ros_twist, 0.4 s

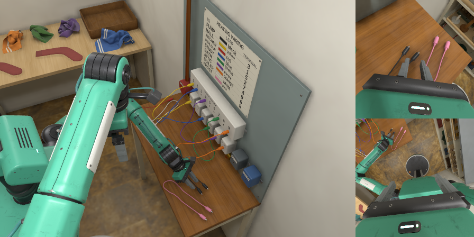R 348 5 1533, 0 0 -100, 0 -100 0, 110. L 599 224 853, 51 -35 -79, -56 -83 0, 30. Base. Camera 417 -467 2110, 10 66 -74, 99 -16 -1

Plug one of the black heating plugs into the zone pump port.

right_twist: {linear: {x: -0.001, y: 0.000, z: 0.000}, angular: {x: 0.00, y: 0.00, z: 0.00}}
right_gripper: {position: 0.110}
left_twist: {linear: {x: 0.017, y: -0.012, z: -0.022}, angular: {x: 0.02, y: 0.00, z: -0.21}}
left_gripper: {position: 0.038}
cmd_vel: {linear: {x: 0.000, y: 0.000}, angular: {z: 0.000}}
